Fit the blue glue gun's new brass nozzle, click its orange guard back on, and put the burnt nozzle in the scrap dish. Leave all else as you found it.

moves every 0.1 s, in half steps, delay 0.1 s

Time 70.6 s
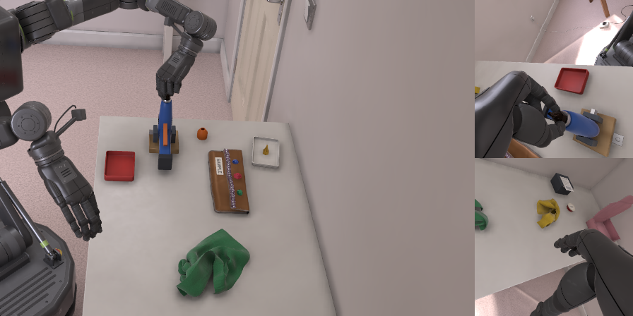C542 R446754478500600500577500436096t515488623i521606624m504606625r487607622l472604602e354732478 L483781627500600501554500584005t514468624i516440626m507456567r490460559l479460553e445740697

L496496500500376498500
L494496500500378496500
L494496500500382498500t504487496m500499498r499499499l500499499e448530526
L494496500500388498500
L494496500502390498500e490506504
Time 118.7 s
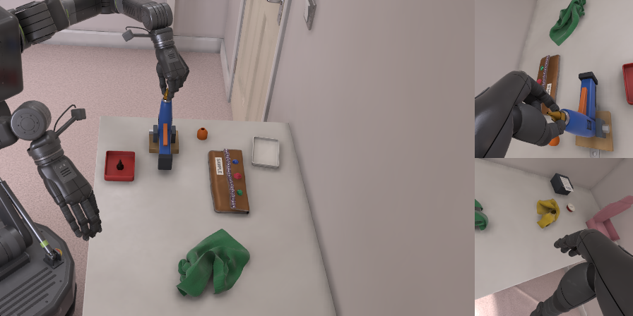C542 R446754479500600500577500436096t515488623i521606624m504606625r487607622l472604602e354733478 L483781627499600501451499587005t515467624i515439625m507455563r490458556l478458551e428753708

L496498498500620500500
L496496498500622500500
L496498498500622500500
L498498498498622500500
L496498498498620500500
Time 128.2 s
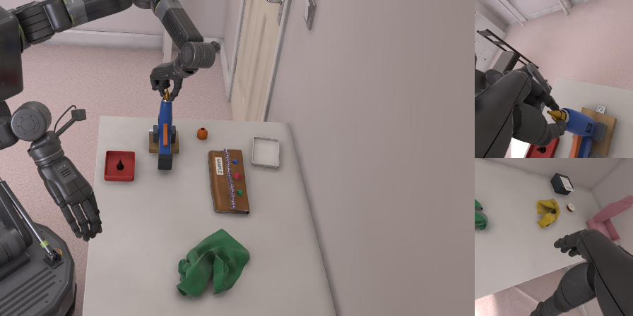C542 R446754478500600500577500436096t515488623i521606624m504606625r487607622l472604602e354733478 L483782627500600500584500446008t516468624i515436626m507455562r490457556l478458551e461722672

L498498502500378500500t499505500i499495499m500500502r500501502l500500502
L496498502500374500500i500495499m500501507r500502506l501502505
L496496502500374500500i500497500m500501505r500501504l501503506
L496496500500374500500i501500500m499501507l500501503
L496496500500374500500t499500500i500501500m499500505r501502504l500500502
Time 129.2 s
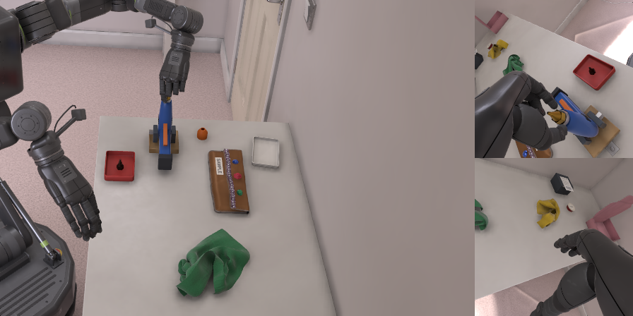C542 R446754478500600500577500436096t515488623i521606624m504606625r487607622l472604602e354733478 L483782627500600501511499599015t515474624i515431625m507457574r491461565l478460558e436747704

L498498500500386500500
L498498498500388500500
L498498500500388500500e496498502
L498498498500386500500
L500496498500386498500
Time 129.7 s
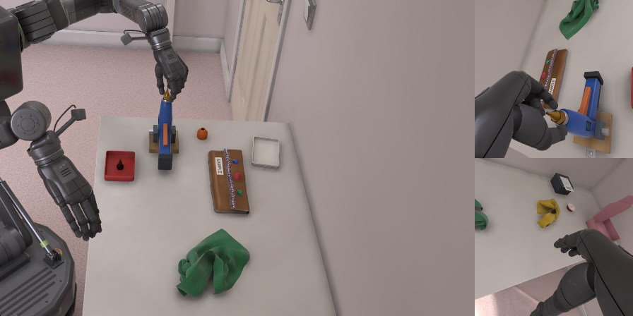C542 R446754479500600500577500436096t515488623i521606624m504606625r487607622l472604602e354733478 L483782627499600501426499567015t515474624i515432625m507457574r491460566l479461559e427753708

L500498498500384498500
L500498498500382500500
L500498498500376500500
L500498498502374500500
L500498500502374500500e588428400
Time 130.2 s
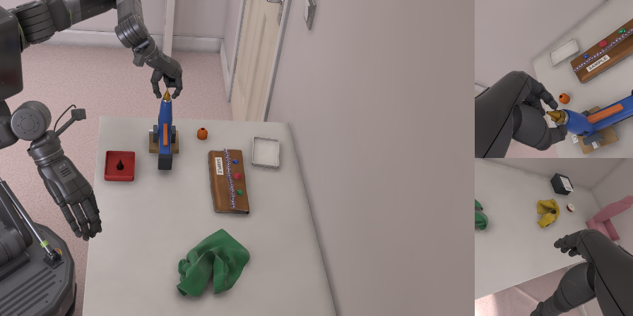C542 R446754479500600500577500436096t515488623i521606624m504606625r487607622l472604602e354733478 L483782627500600499402499478015t515474624i515432625m507457574r491460566l479461559e443741699

L498498498502372502500e574422400
L498496500502372502500e554412404
L498496502502374502500e538420414
L498494502502408500500
L498496502502454500500
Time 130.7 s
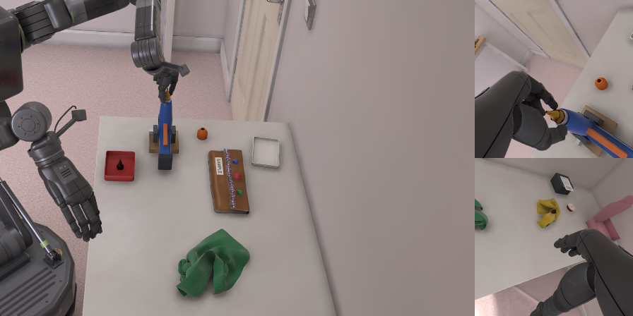C542 R446754478500600500577500436096t515488623i521606624m504606625r487607622l472604602e354733478 L483782627500600500469500405015t515474624i515432625m507457574r491460566l479461559e458723677

L496498502
hold
hold
L496496498500502500500t500495500i500504500
hold
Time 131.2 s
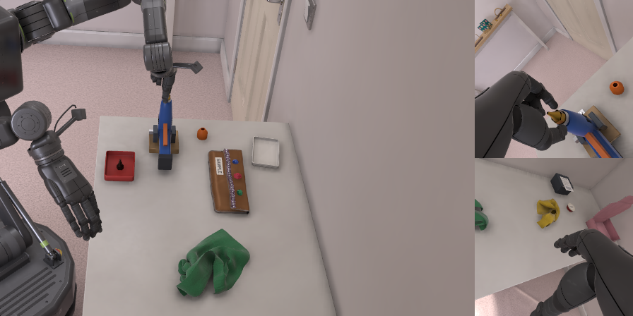C542 R446754479500600500577500436096t515488623i521606624m504606625r487607622l472604602e354733478 L483782627500600500489500401015t515474624i515432625m507457574r491460566l479461559e460721674

L496496498500504500500t500495500i500505500
L498498500500506500500t500496500i500505500
L498498500500516500500t500496500i500505500
L498498500498530500500t500496500i500500499
L496498500498554500500t500497499i501504499e484506530
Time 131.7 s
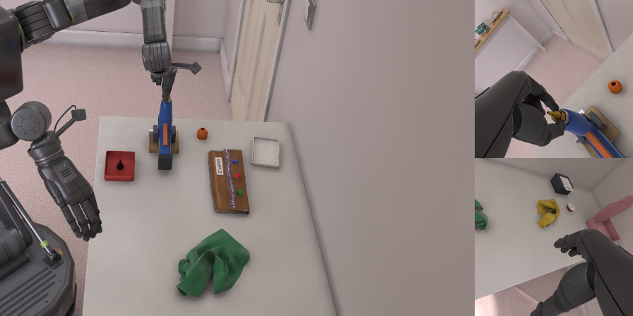C542 R446754478500600500577500436096t515488623i521606624m504606625r487607622l472604602e354733478 L483782627500600501484500401006t515468625i515437626m507457574r491460566l479461559e459721675

L496498500500576500500t501492497i502510497m500500498r499500498l500500499
L496498500500598500500t501488495i503516495m500500497r500500497l500500497
L496498498500610500500t500487495m500500497r500500497
L498498498498616498500m500500497r500500497l501499497
L498496498500618498500t501488496m500500497r500500497
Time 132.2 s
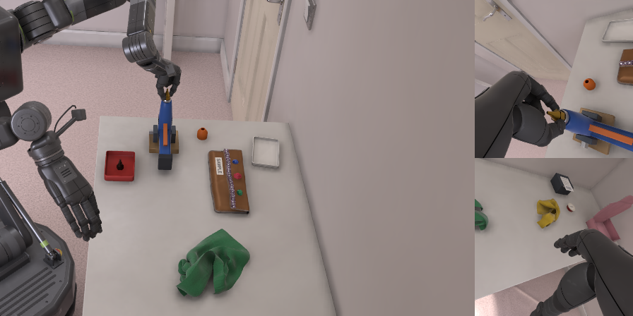C542 R446754479500600500577500436096t515488623i521606624m504606625r487607622l472604602e354733478 L483782627499600500427499431004t515466624i516438625m507456571r490460563l479461557e453728687

L498496500500618498500m500500497r500500497l501499498
L496496500500618500500t503487496m500500497r500500497l500500498e406604570
L496496500500618500500
L498498498500614498500m500500497r500499498l500500498
L498498498500614498500
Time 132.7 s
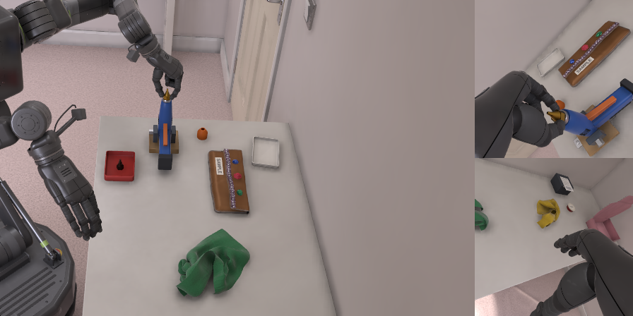C542 R446754479500600500577500436096t515488623i521606624m504606625r487607622l472604602e354733478 L483782627499600500402499521004t515466624i516439625m507456567r490460559l479460553e434751705

L498498498500614498500
L498498498500616500500i501513496m500499498r499499499l500499499
L498498498498618500500e520486492
L498496498498620500500
L498498498500620500500r500499499l500499499
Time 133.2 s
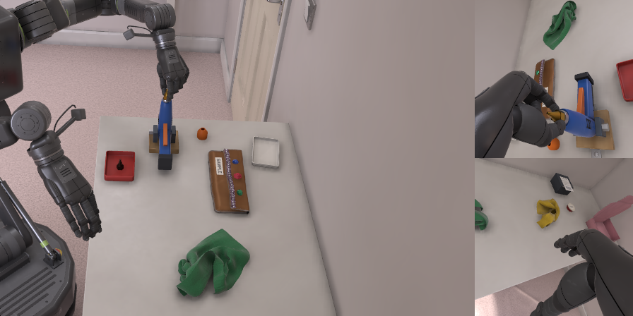C542 R446754479500600500577500436096t515488623i521606624m504606625r487607622l472604602e354733478 L483782627499600501459499591005t515467624i515439625m507455563r490458557l478459552e429754707

L496498498500620500500
L496496498500620500500
L496496498498620500500
L496498498500618500500
L496498498500586500500
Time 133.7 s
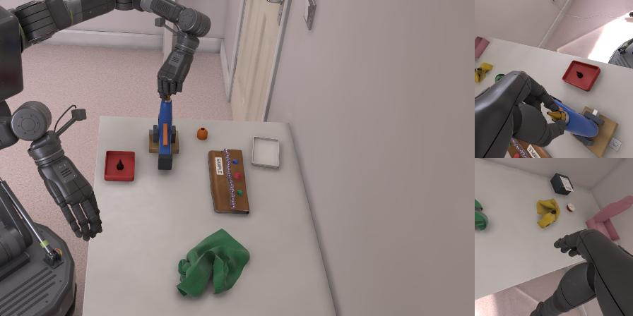C542 R446754479500600500577500436096t515488623i521606624m504606625r487607622l472604602e354733478 L483782627500600500561500579005t516467624i515439625m507455563r490458556l478458551e448737694

L496496498500542500500
hold
hold
hold
L496498498500524498500t500483495i503515495
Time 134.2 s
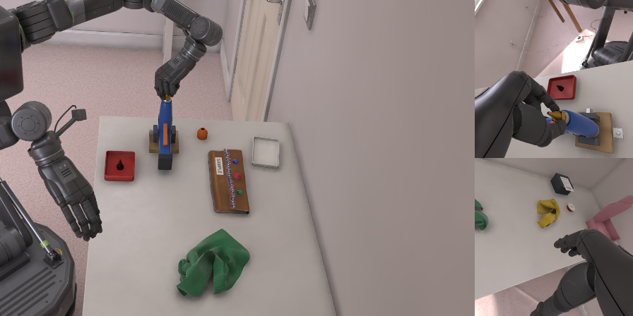C542 R446754479500600500577500436096t515488623i521606624m504606625r487607622l472604602e354733478 L483782627499600500581501559005t517467624i516439625m507455563r490458556l478458551e451734691

L496498498500550498500t501476491i504522491
L496496498500566500500t501475490i504523490r500499500
L498496498500566500500t502474490
L496498498500560500500e526476458
L496498498500556500500i501523490
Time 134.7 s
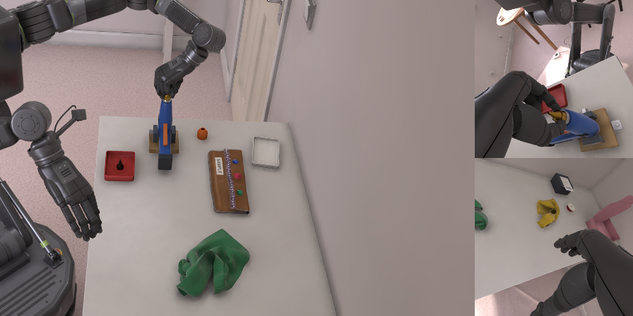C542 R446754478500600500577500436096t515488623i521606624m504606625r487607622l472604602e354733478 L483782627500600500596500527004t517467624i519440625m507455563r490457556l478458551e456731684

L496496500500550500500
L496498500500544500500
L496498498500536498500
L496496498502532498500t497475490
L496496498502526500500
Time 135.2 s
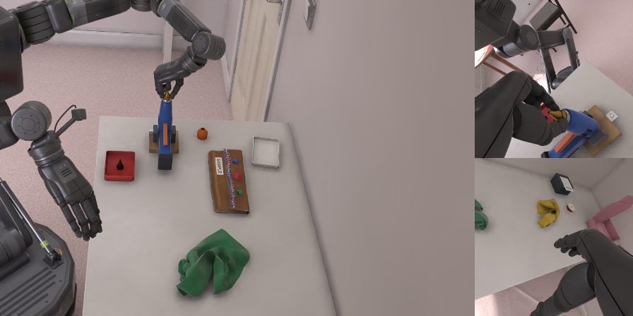C542 R446754479500600500577500436096t515488623i521606624m504606625r487607622l472604602e354733478 L483782626500600500599500488004t521467624i516440625m507455563r490457556l478458551e459727677

L496498498500522500500
L496498500500516500500t494476490
L496496500500514500500
L496496500500512500500
L496498500500512500500t492476490i505524490
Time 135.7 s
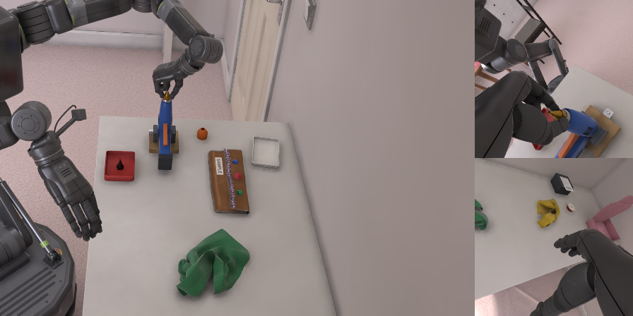C542 R446754478500600500577500436096t515488623i521606624m504606625r487607622l472604602e354733478 L483782626500600500596500471004t522466624i516440625m507455563r490457556l478458551e460727675

L496498500500510500500
L496496498500508500500
L496496498500508500500t491476490i505525489e502494494
Le500490496
hold
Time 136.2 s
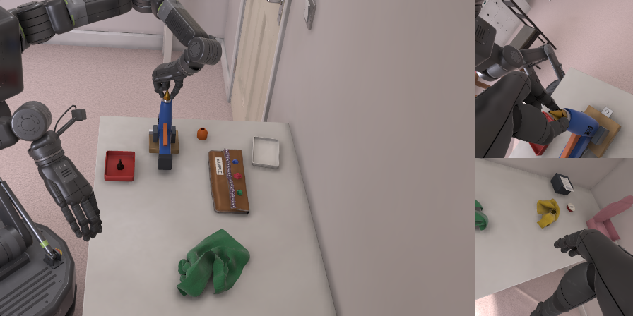C542 R446754479500600500577500436096t515488623i521606624m504606625r487607622l472604602e354733478 L483782626499600500593501464004t522466624i515439625m507455563r490457556l478458551e461727674

Lt490476490
hold
hold
Lt489476490
hold
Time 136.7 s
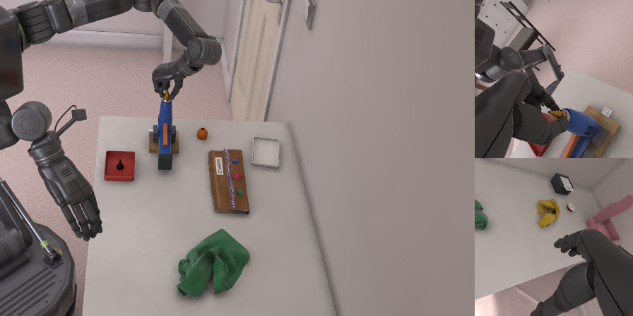C542 R446754479500600500577500436096t515488623i521606624m504606625r487607622l472604602e354733478 L483782626499600500593501463004t521466624i515439625m507455563r490457556l478458551e461726674

hold
hold
L496498498t489476489
hold
hold
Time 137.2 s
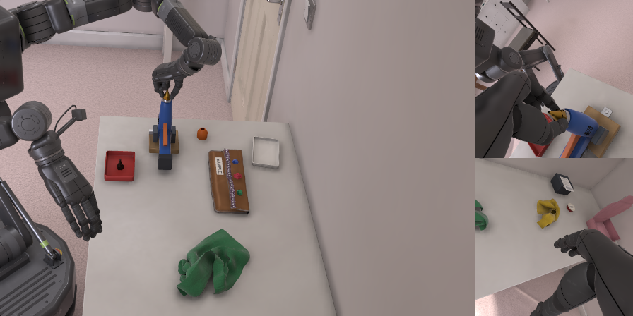C542 R446754479500600500577500436096t515488623i521606624m504606625r487607622l472604602e354733478 L483782627499600500593501463004t519467624i515439625m507455563r490457556l478458551e461726674

L496496498500492498500t494487496i503514496
L496494498500484498500t501500500i500500501
L496494498500480500500t500501500i500499500
L496494498500482500500t500501500i500499499
L498494500500488500500t499501500i500498499
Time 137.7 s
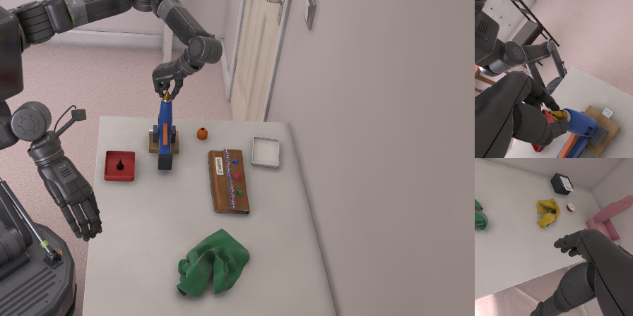C542 R446754478500600500577500436096t515488623i521606624m504606625r487607622l472604602e354733478 L483782626500600500596500471007t520469625i516438626m507455563r490457556l478458551e460726675

L498490500t499502500i499497500
L498474500t497508499i499492500m500500503r500502503l500502503
L502452502500498500500t497513500i500487500m500500505r500501503l500501503
L516428508500486500500t497516500i500484500m500503506r500502506l501502506e492454494
L536416516500472500500t498513500i500488500m499501507r500500504l500500504e486428488
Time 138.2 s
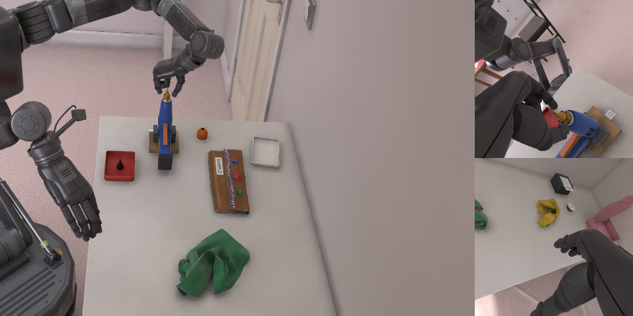C542 R446754478500600500577500436096t515488623i521606624m504606625r487607622l472604602e354733478 L483777626500600500597500476019t518477624i515429625m507456566r490458558l478459553e460725676

L564428530500452498500m499500506r500500502e492436482
L582458540500438500500t499503500r500500502l500500502e502472480
L588502542500426500500t499501500e512514486
L582534538502422500500r500500502e516544494
L562564530502420498500r500500502l501500501e510562516
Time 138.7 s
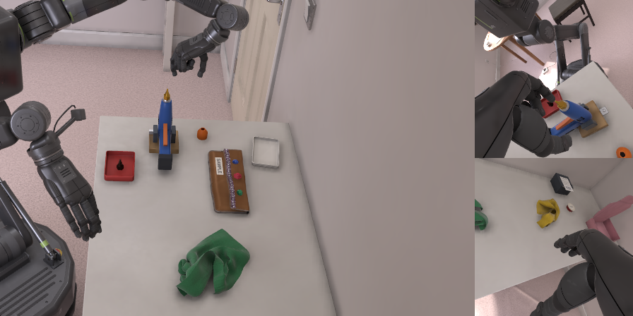C542 R446754478500600500577500436096t515488623i521606624m504606625r487607622l472604602e354733478 L499765633499600499599501516038t516490624i515418625m506456574r490459563l478460558e459716672

L544578522502420498500e498568534
L530590516500418498500r500501501l500501501e488568548
L522596512500418498500r500501501l500501501
L514604510500420498500
L510612506500422498500
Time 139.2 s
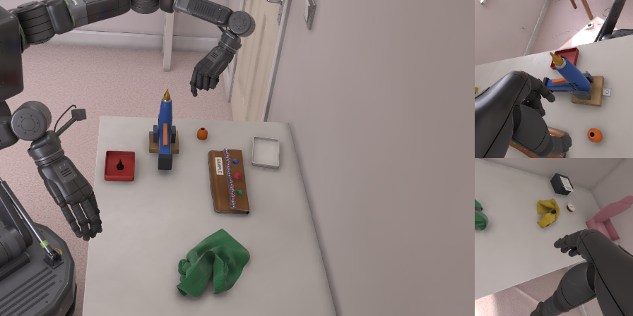C542 R446754479500600500577500436096t515488623i521606624m504606625r487607622l472604602e354733477 L510784639499600500568500574038t515490624i515417625m506456574r490460566l478461560e459731679

L506614504498430498500
L502610502498444498500
L498594500500464498500
L496572500500482498500
L496540498
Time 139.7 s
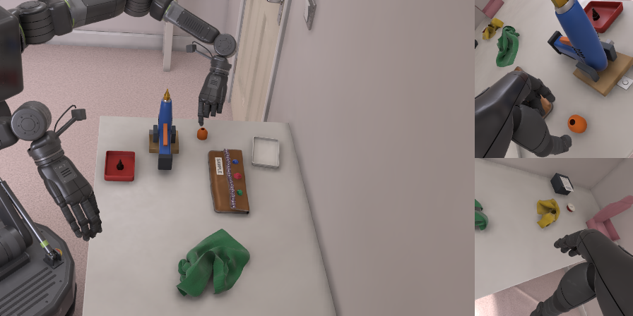C542 R446754479500600500577500436096t515488623i521606624m504606625r487607622l472604602e354733478 L513810640499600500523500597038t515490624i515417625m506456574r490460566l478461560e453739688

hold
hold
hold
hold
hold
L498510500t500495500i500505500
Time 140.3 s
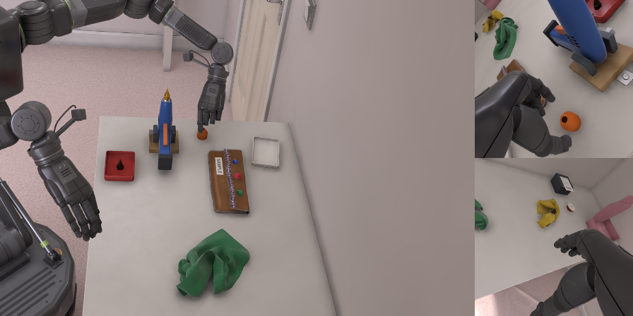C542 R446754478500600500577500436096t515488623i521606624m504606625r487607622l472604602e354733478 L513815640500600500520500598038t515490624i515417625m506456574r490460566l478461560e454740687

L498522500
L496532502t500495500i500505500
L496532502t500496500i500505500e506518492
L496530500500500500500t500496500i500505500
L498524500t500496500i500505500
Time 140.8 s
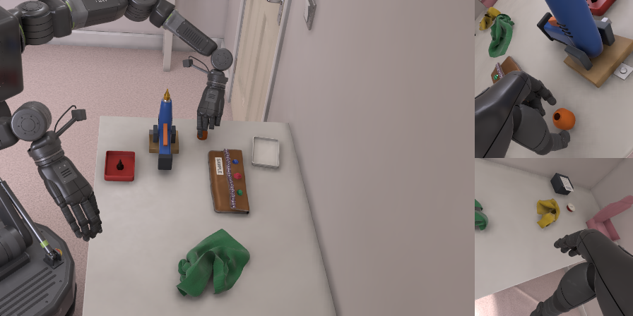C542 R446754478500600500577500436096t515488623i521606624m504606625r487607622l472604602e354733478 L512821640500600500520500598028t515483624i515424625m506456574r490460566l478461560e455741686

L498516498t500496500i500505500
L496510500t500496500i500505500
L496504500t500496500i500505500
Lt500496500i500505500
L498498500t500496500i500505500
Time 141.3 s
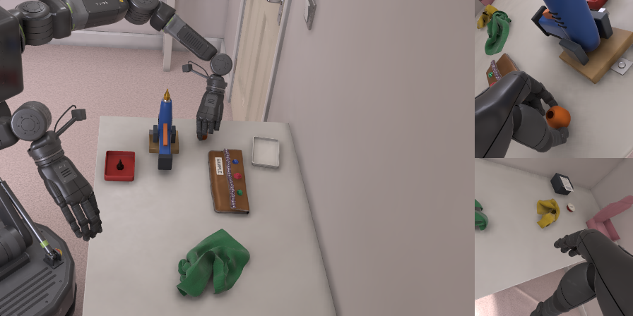C542 R446754478500600500577500436096t515488623i521606624m504606625r487607622l472604602e354733478 L512825640500600500520500598019t515477624i515431626m506457574r490460566l478461560e456743685

Lt500499500i500501500
Lt501483496i502517495m500500499r500500499l500500499
Lt503467488i505532486m500500497r500500497l501500497
Lt505456479i508542477
L498484500t505458480m500500497r500500497l501499497
L496462500t506457480i507542477m500500497r500500497l501499497
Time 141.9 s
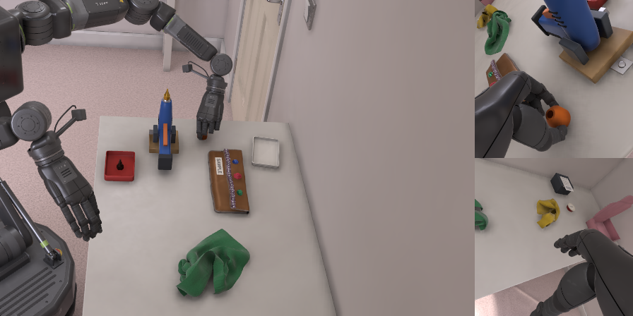C542 R446754478500600500577500436096t515488623i521606624m504606625r487607622l472604602e354733478 L513825640500600500520500598014t515474624i516434625m506456571r490460563l479461557e456743685

L496430498500498500500i508543476m500500497r500500497
L494400498500496500500m500500497r500500497l500500498
L492382496500492500500
L490376496500490500500m500500497r500499497l500500498
L486376494500486500500
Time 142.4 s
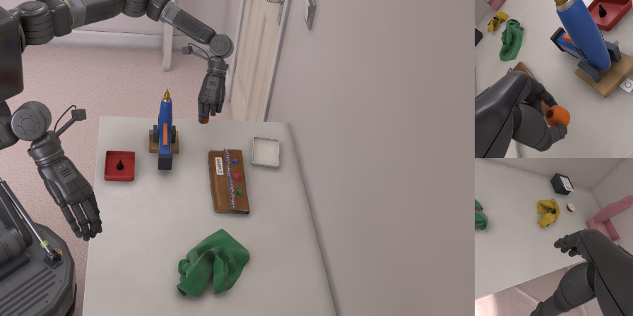C542 R446754478500600500577500436096t515488623i521606624m504606625r487607622l472604602e354733477 L512806639500600500517500599013t515473624i515434625m506456567r491460559l479460554e451741691

L482374492500486500500m500500497l500499498
L472376488500484500500m500499498r499499499
L462378484500484502500
L446392478500484502500
L428408468500484500500r500499499l500499499
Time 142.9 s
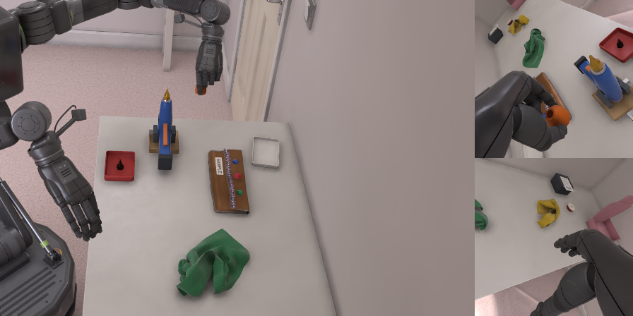C542 R446754478500600500577500436096t515488623i521606624m504606625r487607622l472604602e354733478 L506777637500600500504500600014t515473624i515434625m506455563r490458557l478459551e445740697

L410440460500486500500
L398466454500488500500
Re502500502 L406496460500492502500e466524524
L434522472
L464528484
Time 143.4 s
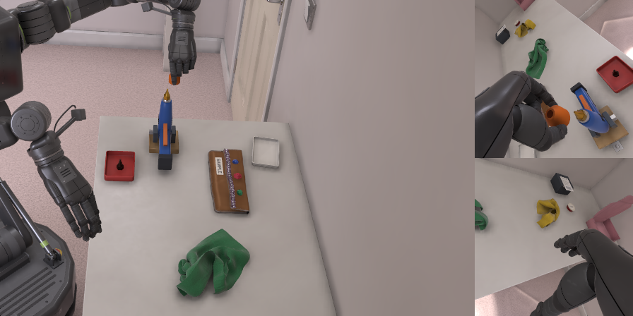C542 R446754478500600500577500436096t515488623i521606624m504606625r487607622l472604602e354733478 L486767628500600501494499600014t515473624i515434625m506455563r490458556l478458551e437743704

L486520494
hold
hold
hold
L496512498
L498526498
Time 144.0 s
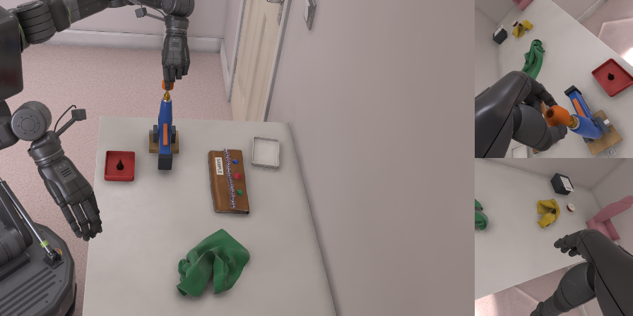C542 R446754479500600500577500436096t515488623i521606624m504606625r487607622l472604602e354733478 L483771627500600500495500600014t515473624i515434625m506455563r490458556l478458551e435745705

L498536500
L498534500
L496532500
L496530498
L498524498
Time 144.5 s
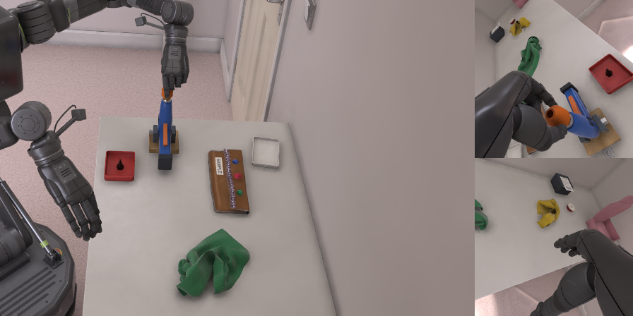C542 R446754479500600500577500436096t515488623i521606624m504606625r487607622l472604602e354733478 L483779627500600500495500600014t515473624i515434625m506455563r490458556l478458551e433745706

L498522500
L498518500
L498516500
L498520502
L498524502
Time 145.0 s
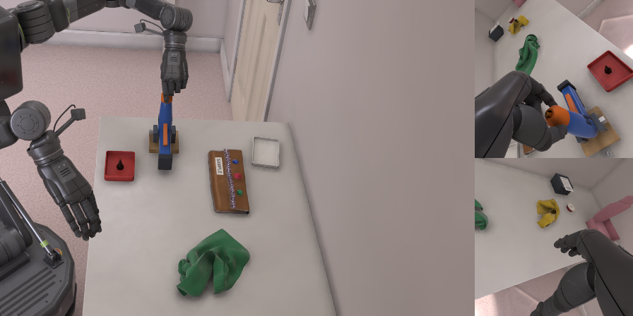C542 R446754479500600500577500436096t515488623i521606624m504606625r487607622l472604602e354733478 L483783627500600500495500600014t515474624i515434625m506455563r490458556l478458551e432745706

L498526502
L498528502t505458479i508542477r500499500
hold
hold
hold
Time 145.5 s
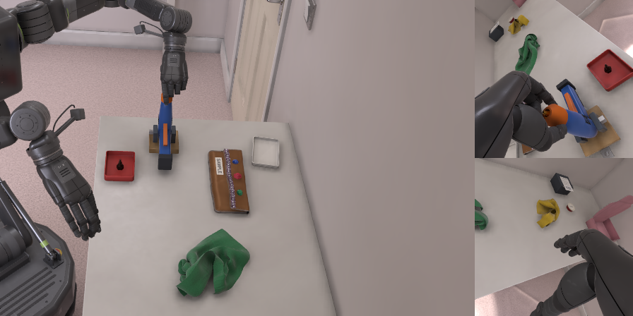C542 R445754479500600500577500436096t515488623i521606624m504606625r487607622l472604602e354733478 L483784627501600499494501600014t515473624i515433625m506455563r490457556l478458551e432745707

L498514500t504468487i506534486
L498508500t501489497i501513497
L498504500t500501500i501500500
L498500502i501499500
L498496502t501501500i501498500
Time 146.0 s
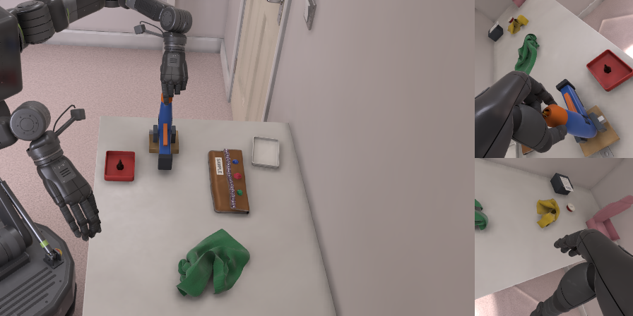C542 R446754478500600500577500436096t515488623i521606624m504606625r487607622l472604602e354733478 L483784627500600500495500600016t515475624i515432625m506455563r490457556l478458551e432745707

L498490500t500501500i500498500
L498480498t500502500
L498470496
L498466496t500503500m500501503r500501502l500501501
L498472498t500502500m500500506r500500504l501502505
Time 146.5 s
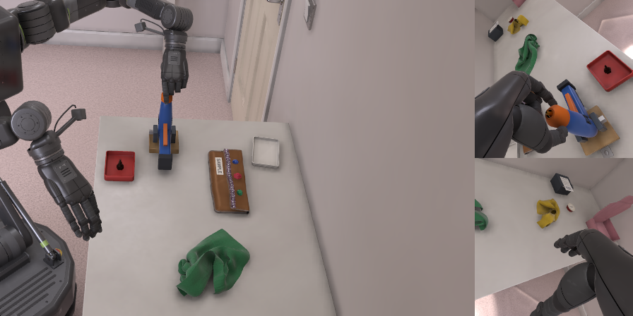C542 R446754479500600500577500436096t515488623i521606624m504606625r487607622l472604602e354733478 L483782627500600500495500600020t515477624i515429625m506455563r490457556l478458551e433745706

Lt500501500m500501507r500501504l500501504
L498492500t500500501m500500506r500503504l501502504
Lm500500505r500502504l500501504
Lm500500502r500501505l501501504
Lt500499500m500500502
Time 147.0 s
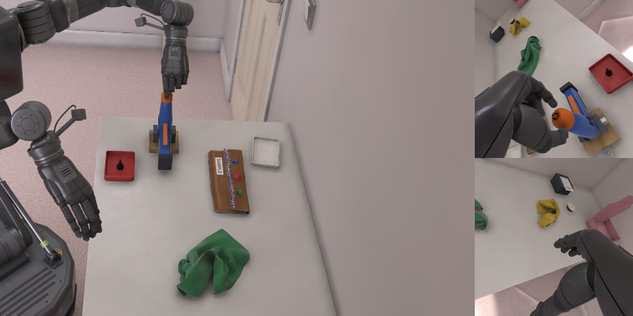C542 R446754479500600500577500436096t515488623i521606624m504606625r487607622l472604602e354733478 L483778627500600500495500600021t515479624i515429625m506456572r490460562l479461557e433745706

Lt500494500i499503501l500500502
L498498498
Lt500495500i500505500
Lt500495500i500507500
Lt500495500i500507500
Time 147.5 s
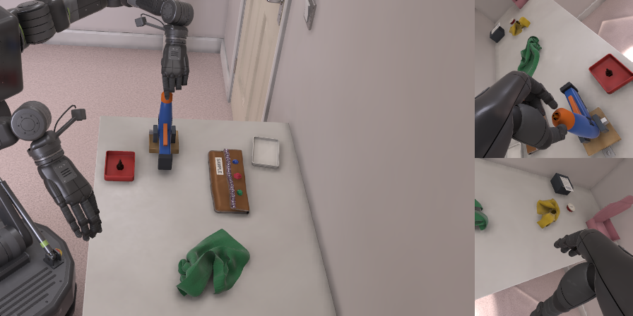C542 R446754479500600500577500436096t515488623i521606624m504606625r487607622l472604602e354733478 L483778627500600500495500600013t515473625i515433626m506457574r490460566l478461560e433744706

Lt500501500i500506500
Lt501492497i502509497l501500499
Li501508497m500500498r500500498l501499498
Lt501488498i501509498
Lm500500498l500499498
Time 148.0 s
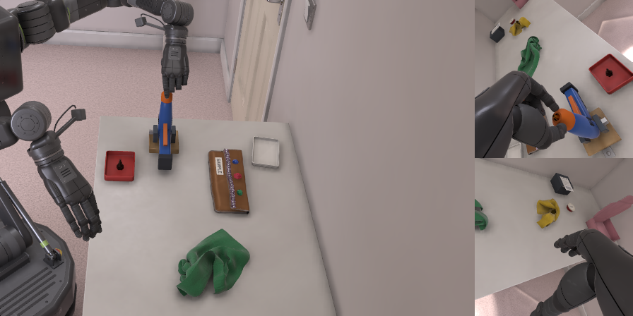C542 R446754478500600500577500436096t515488623i521606624m504606625r487607622l472604602e354733478 L483778627500600500495500600010t515472624i515437625m506456573r490460565l479461559e433744706

Lm500500498r500500499
hold
L498506498
L498510498
L498516500
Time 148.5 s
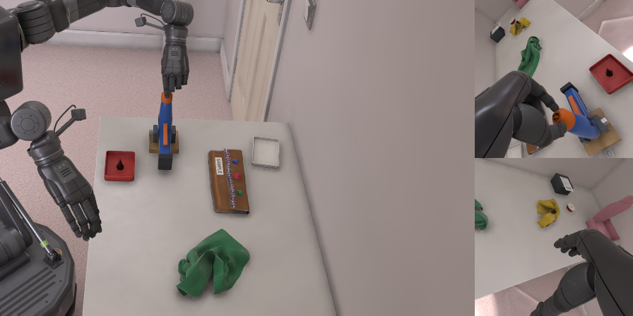C542 R446754479500600500577500436096t515488623i521606624m504606625r487607622l472604602e354733478 L483778627500600500494500600009t515471625i515437626m506456571r490460563l479460557e433744706

L498522500
L498528500
L498532500
L498534500
L498532500502500502500
